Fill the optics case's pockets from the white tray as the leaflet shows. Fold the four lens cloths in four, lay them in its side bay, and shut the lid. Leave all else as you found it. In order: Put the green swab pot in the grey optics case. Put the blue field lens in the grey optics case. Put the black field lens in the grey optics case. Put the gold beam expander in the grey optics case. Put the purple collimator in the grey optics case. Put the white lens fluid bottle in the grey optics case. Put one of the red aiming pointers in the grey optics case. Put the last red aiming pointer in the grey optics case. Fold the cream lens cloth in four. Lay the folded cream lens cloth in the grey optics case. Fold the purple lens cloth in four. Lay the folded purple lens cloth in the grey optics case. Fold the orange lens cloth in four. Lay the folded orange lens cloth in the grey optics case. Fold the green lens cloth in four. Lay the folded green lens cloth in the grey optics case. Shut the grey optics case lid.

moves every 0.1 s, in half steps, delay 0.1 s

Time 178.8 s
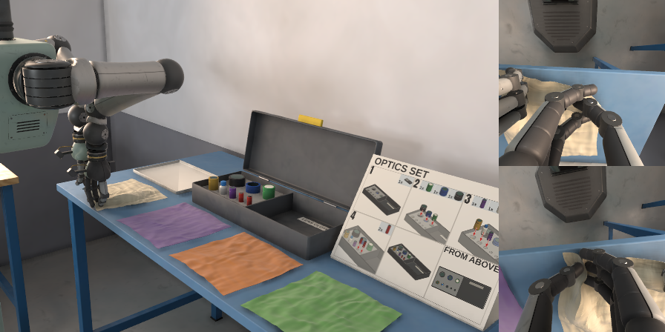C519 R383662641500600500437499578000t500494641i523506644m500511645r477506644e442556617 L363655668500600499438501578000t500494642i523512640m500483652r477513639e327548721

Ri500499500
hold
Ri500499500
Rm500492498r500498500
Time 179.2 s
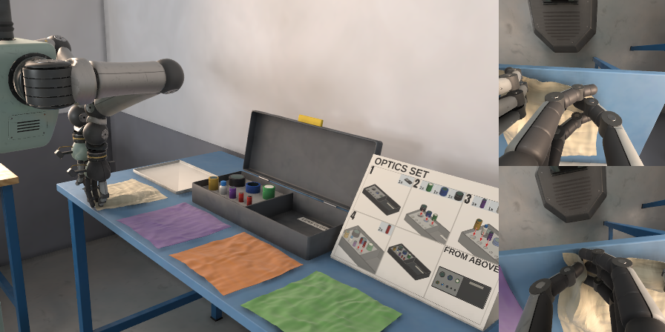C519 R383662641500600500437499578000t500494642i523505644m500511646r477505644e442556617 L363655668500600499438501578000t500495642i523512640m500484652r477513639e327548721

hold
Ri500499500
Rt500509496r500498499
R500500497 L500496503
R504490499 L501492507
R510478500i500499500m500491497 L504488515
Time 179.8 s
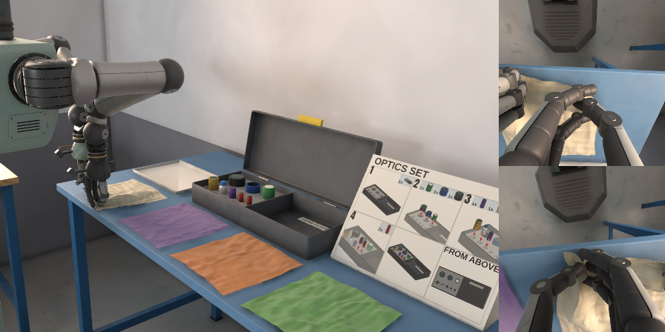C519 R383662641500600500437500578000t500495641i523503644m500512646r477504644e442555617 L363654668500600499438501578000t500494642i523512640m500483652r477513639e327548722

R513468500m500490497r500498500 L506484521
R514464502 L509480521
R515464503 L510480520
R520468507t500507497i500499500m500489496 L512480519
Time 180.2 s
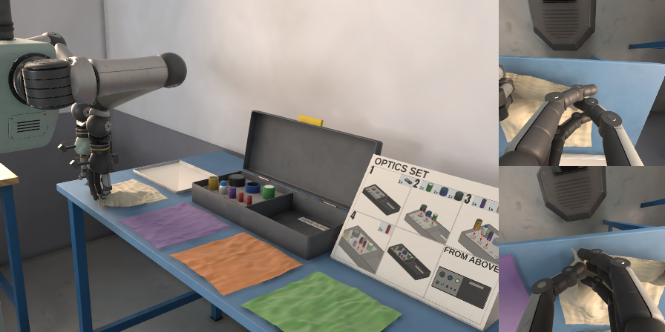C519 R386654643500600500437499578000t500497641i523503644m500513647r477503644e445550614 L365650674501600499438501578000t500495642i523512640m500483652r477513639e322544723

R523470510t500507497e512468486 L512478519
R524472512m500488496e510468487 L513478520
R524472512499500498500t500508497i500499500r500498500e510478487 L512478519
R525472513r500498499e512482486 L513478520
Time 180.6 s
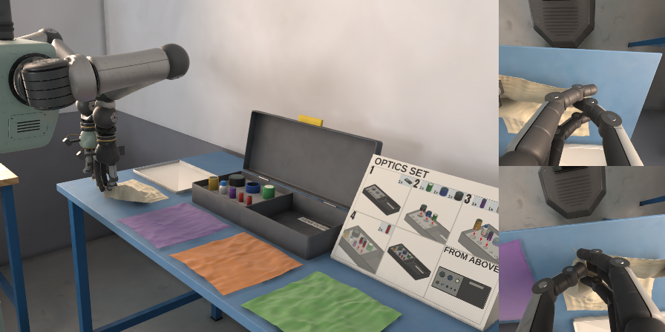C519 R391648646500600500438500578000t500497641i523502644m500514648r477503644e447544612 L368646678501600499438501578000t500494641i523512640m500483652r477513639e319541723

R525472513t500508496m500487495e507480487 L513480520
R525474516i500498499m500486495r500498499 L516480518t500486489
R525478516 L518482517t500486489
R527480519i500499500 L521484517
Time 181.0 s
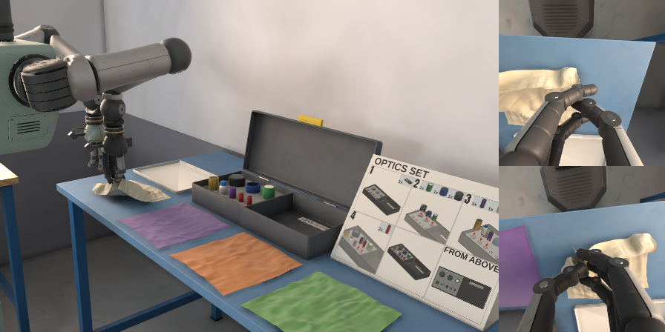C519 R397642649500600500438500578000t500498642i523500643m500514648r477501643e448540609 L371642683501600499438501578000t500492640i523512640m500484652r477513639e318539722

R529484521 L520488520t500514505i500484507m500512495r500483507e509488495
R529486521t500508496 L522488521
R527488522 L520488520
R523490517 L517490515t500487492i500505497m500521490r500505497
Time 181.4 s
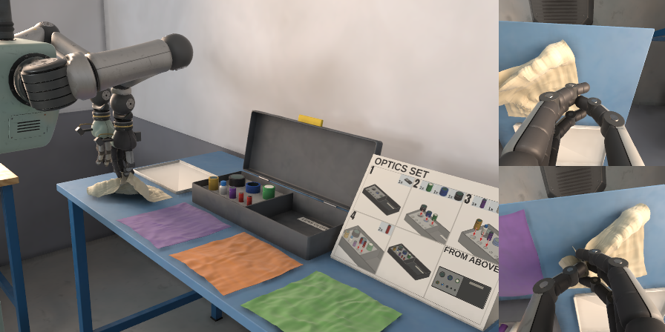C519 R403639655500600500438500578000t500498642i523500644m500514648r477500643e449537607 L376639688500600499438501578000t500501643i523498646m500489650r477499646e318536722

R517490512i500499500 L513490510t500489494i500506497m500516493r500506497
R509494505 L505494504t500537506i500497501m500506497r500497501
Lt500540502m500507497
Lm500505497
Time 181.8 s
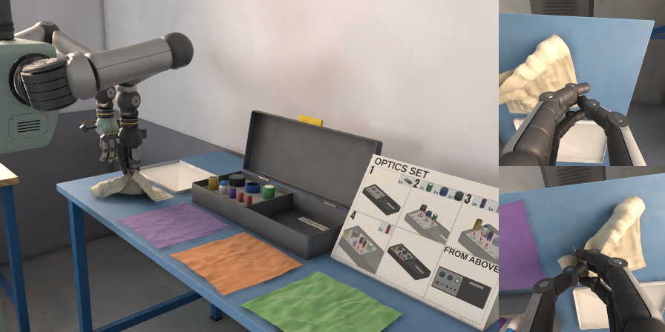C519 R406638657500600500438500578000t500498642i523500644m500514648r477500643e450537607 L378638690500600499438501578000t500510646i523501645m500492648r477501644e319536722

Rr500499500 Lt500509496i500501499m500505497r500501499
L500498497t500487494i500508496m500510495r500508496
Lt500474490i500513493m500514493r500513493
Rt500509496 Lt500503501i500496502m500497502r500496502
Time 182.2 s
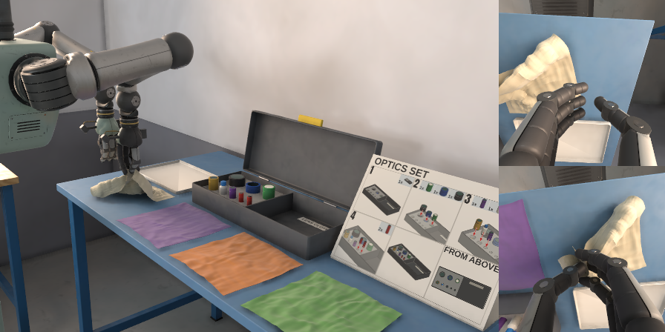C519 R406638657500600500438500578000t500498642i523499644m500514648r477500643e450537607 L378638690501600499438501578000t500520641i523504643m500503643r477504642e319536722

Lt500507504m500493504
Rm500485495 Lt500505505
Lt500499502
Rt500509495i500499500r500499500 Lt500496501
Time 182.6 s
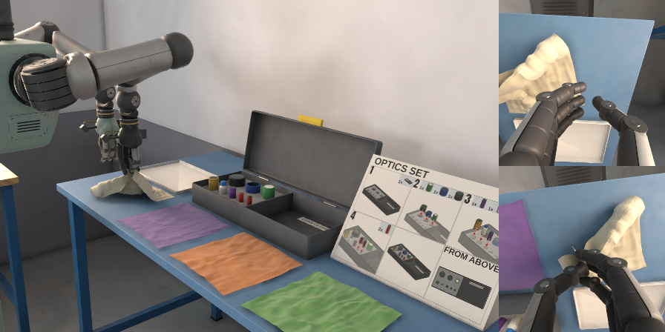C519 R406638657500600500438500578000t500498642i523499644m500514648r477499643e450537607 L378638690501600499438501578010t500524645i523497646m500497646r477497646e319536722

Lt500495500
Lt500494500
Lt500494500
Lt500494500
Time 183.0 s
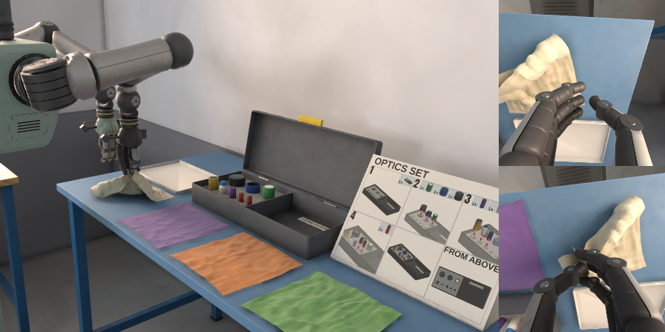C519 R406638657500600500438500578000t500498642i523499644m500514648r477499643e450537607 L378638690501600499438501578005t500519645i523496647m500496647r477496646e319536722

Lt500494500i500493500m500492500r500492500
R497502492 L496500495t500499500i500489500m500489500r500489500
R495508486 L494500492t500505500i500487500m500487500r500487500
R490514480 L490500487t500509499i500487500m500487500r500487500
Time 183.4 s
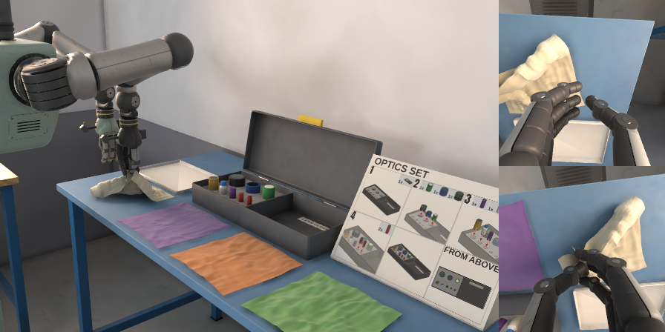C519 R405639656500600500438500578000t500498642i523499644m500514648r477499643e450537606 L377638689501600499438501578011t500516645i523487646m500487646r477487646e318536722

R485518474 L488500481t500511499i500487500m500487500r500488500
R484520469 L487502480t500512500i500488500m500487500r500488500
R485520471 L487502483t500512500i500488500m500488500r500488500
R485520471 L487502483t500511500i500490500m500490500r500489500
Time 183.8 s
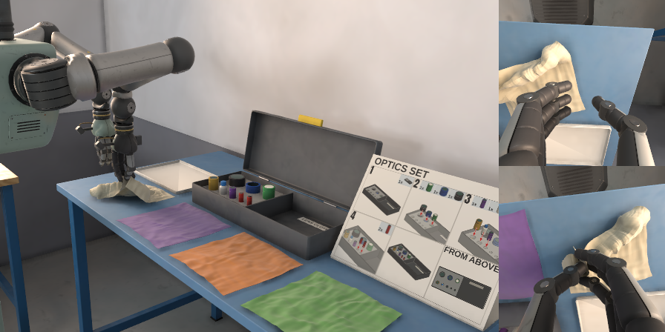C519 R402644650500600500438500578000t500498642i523499644m500514648r477499643e451541606 L374639686501600499438501578038t500528645i523473647m500472647r477473646e318537722

R484520472 L487502483i500493500
R484520472 L487500483
R482520471e501512502 L485500481
R484520472e501510502 L487502483m500499500
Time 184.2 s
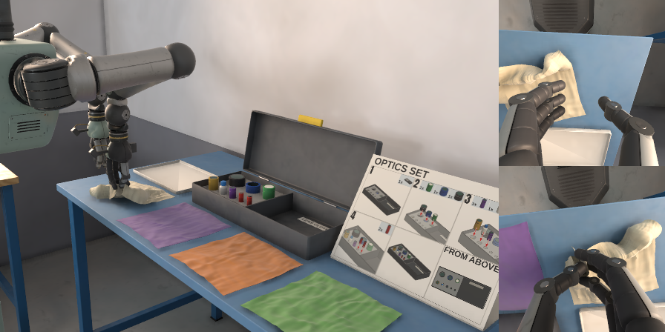C519 R398649644500600500438500578000t500498642i523499644m500514648r477499643e451544607 L371639682501600499438501578051t500535645i523466647m500466646r477466646e318537722

R484522472 L487502483
R483522475 L487500483
R482522473 L485500481
R482522471 L487502483e506496498
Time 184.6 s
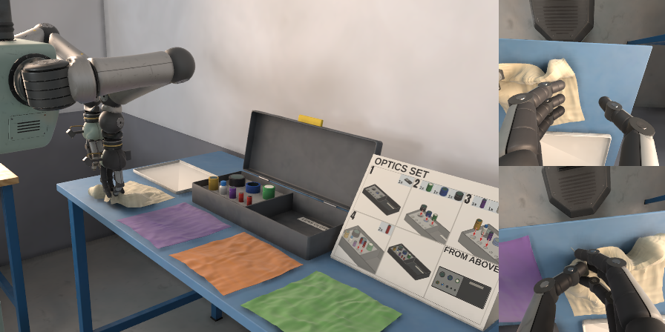C519 R395653640500600500438500578000t500498642i523499644m500514648r477499643e451547607 L369640679501600499438501578052t500536645i523466647m500466646r477466646e318538722

R484520472 L488502481
R481518472 L488500481
R479518473 L485500481
R483514478 L488500484
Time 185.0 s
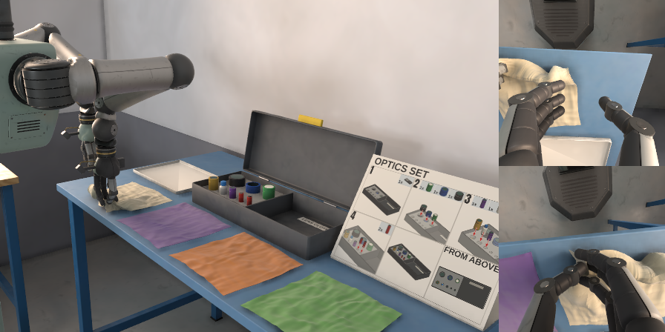C519 R391658634500600500438500578000t500498642i523499644m500514648r477499643e449552609 L366641676500600499438501578052t500536645i523466647m500466646r477466646e319537722

R488508481 L493500491
R494504489 L497500492
hold
hold
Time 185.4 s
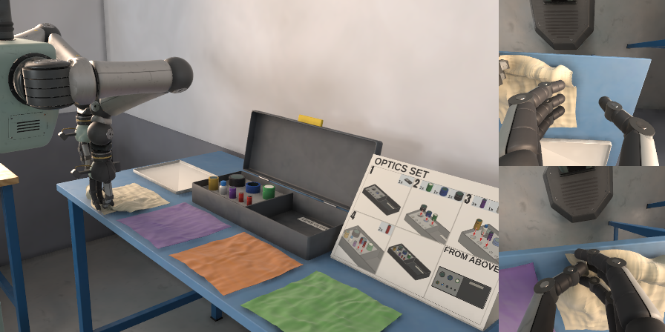C519 R389660631500600500438500578000t500498642i523499644m500514648r477499643e449554610 L365641674500600499438501578052t500536645i523466647m500466646r477466646e319538722

R499498498
hold
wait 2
L510504497
L523512497
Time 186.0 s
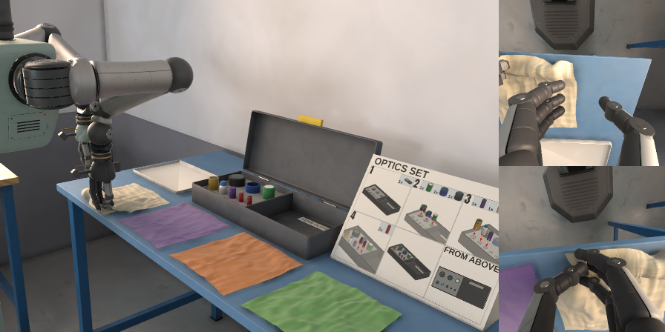C519 R389660631500600500438500578000t500498642i523499644m500514648r477499643e449554610 L365641674500600499438501578052t500536645i523466647m500466646r477466646e320538722

L535520496
L544524494
L548526496
L546526497
